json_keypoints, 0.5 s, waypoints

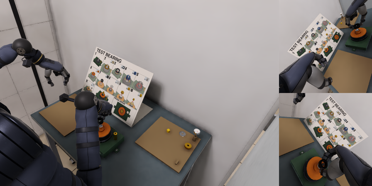R 441 -101 961, 0 -1 -100, 97 26 0, 27, tips 15 25 124, 24 67 125, 6 66 125, -10 43 56, -22 42 51. L 485 196 1012, 0 0 -100, -77 63 0, 43, tips 15 -18 124, 24 -76 125, 7 -75 125, -10 -40 66, -21 -39 59. Base. Camera 20 -510 1568, 70 37 -62, 51 -86 6
{"right": {"points": [441.1, -100.0, 1080.9, 419.0, -106.7, 960.9, 463.9, -94.7, 961.0], "thumb": [15.1, 24.8, 124.2], "index": [24.3, 67.1, 125.5], "middle": [5.9, 65.5, 125.0], "ring": [-10.5, 43.3, 55.5], "little": [-22.1, 41.6, 50.9]}, "left": {"points": [484.2, 196.4, 1131.9, 460.3, 216.1, 1011.8, 509.0, 176.1, 1012.1], "thumb": [15.1, -17.7, 124.3], "index": [24.2, -76.2, 125.4], "middle": [6.6, -75.3, 124.8], "ring": [-9.8, -40.1, 66.2], "little": [-21.0, -38.9, 59.4]}, "base": [0.0, 0.0, 0.000]}

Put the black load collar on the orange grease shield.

{"right": {"points": [441.5, -100.9, 1062.6, 426.5, -105.4, 942.5, 457.2, -97.2, 942.6], "thumb": [16.1, 36.6, 121.4], "index": [23.4, 60.6, 123.8], "middle": [5.6, 60.0, 123.4], "ring": [-10.7, 43.6, 55.2], "little": [-21.6, 41.2, 50.9]}, "left": {"points": [484.3, 195.8, 1131.9, 460.6, 215.4, 1011.8, 509.0, 175.6, 1012.1], "thumb": [15.1, -18.1, 124.3], "index": [24.2, -75.4, 125.4], "middle": [6.6, -75.4, 124.8], "ring": [-9.9, -40.1, 65.6], "little": [-20.7, -38.8, 59.5]}, "base": [0.1, 0.0, 0.000]}
